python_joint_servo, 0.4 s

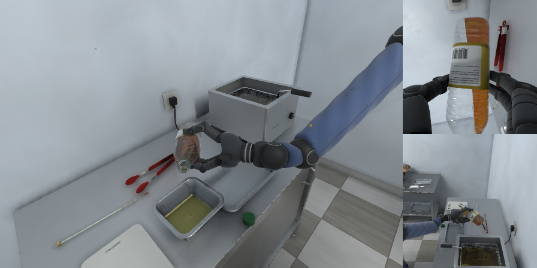R joints 72 30 -118 96 45 -40 -101, 949 27 154, 91 40 -8, -15 14 -98, 71, tips 0 -48 176, 15 46 178, -15 46 178. Torso joints 875. Camera 503 351 551, 64 -54 -54, -68 -73 -8
arm.servo_j([1.263, 0.523, -2.058, 1.676, 0.793, -0.691, -1.754])
arm.gripper.move(0.071)
arm.move_thumb(0.000, -0.048, 0.176)
arm.move_index(0.015, 0.046, 0.178)
arm.move_middle(-0.015, 0.046, 0.178)
torso.move(0.875)

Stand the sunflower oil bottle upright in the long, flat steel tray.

arm.servo_j([1.278, 0.579, -1.958, 1.742, 0.542, -0.703, -1.412])
arm.gripper.move(0.057)
arm.move_thumb(0.000, -0.028, 0.172)
arm.move_index(0.015, 0.027, 0.175)
arm.move_middle(-0.015, 0.029, 0.175)
torso.move(0.876)
